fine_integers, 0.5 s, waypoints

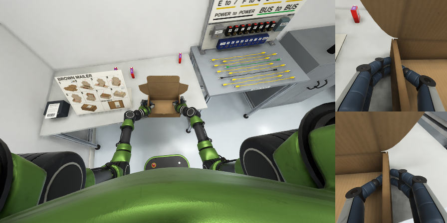R 574 -143 811, 77 -9 -63, -8 -100 4, 6, tips 0 -19 144, 12 5 145, -12 4 147. L 587 104 813, 83 -17 -53, -19 -98 1, 4, tips 0 15 142, 12 -7 147, -12 -5 148. Base. Camera 92 -5 1678, 42 -4 -91, -8 -100 0
57385,-14288,81072,27748,-900,13134,641,0,-1893,14379,1152,542,14500,-1151,373,14658,58680,10367,81286,26456,-2514,14715,393,0,1519,14212,1151,-653,14681,-1152,-514,14790,0,0,0

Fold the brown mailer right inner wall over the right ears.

57391,-14168,80958,27597,-806,13515,0,0,-1493,14279,1152,248,14464,-1151,-319,14366,58424,10171,81112,25966,-2664,15189,0,0,-653,13094,1152,1224,13712,-1151,1690,13601,-8,0,2
